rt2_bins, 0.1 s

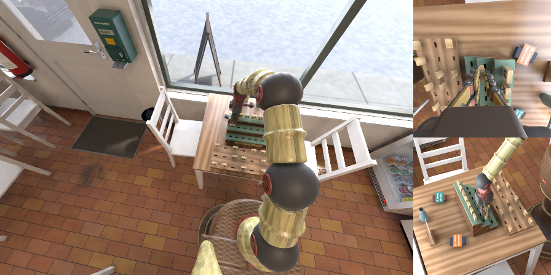R 688 134 925, -2 0 -100, 100 0 -2, 11. Base. Camera 47 205 1757, 50 9 -86, 18 -98 0

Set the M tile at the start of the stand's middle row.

0 129 128 124 128 128 128 255 128 128 128
